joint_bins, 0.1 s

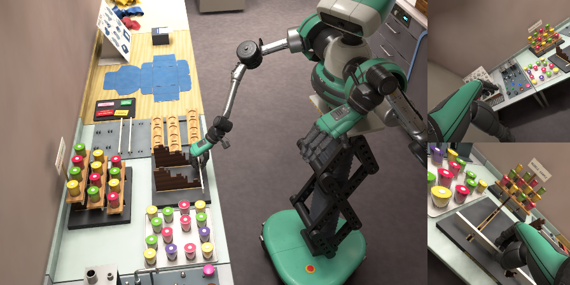R joints 71 25 -110 75 -148 44 -96, 562 -89 60, 3 0 -100, 100 3 3, 1, tips 15 37 124, 22 55 126, 4 52 125, -13 51 122, -28 51 109. L joints -7 84 58 102 89 -103 7, 344 488 575, 0 0 -100, -100 0 0, 96, tips 15 12 123, 21 -106 124, 4 -106 125, -13 -107 122, -28 -104 102. Torso joints 407. Base. Camera 828 1242 1297, -19 -75 -63, -97 26 -2

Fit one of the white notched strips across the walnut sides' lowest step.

127 128 128 127 127 127 128 0 128 128 128 128 128 128 128 128 128 128 128 128 128 128 128 128 128 128 128 128 128 128 255 128 128 128 128 128 128 128 128 128 128 128 128 128 128 128 128 128 128 128
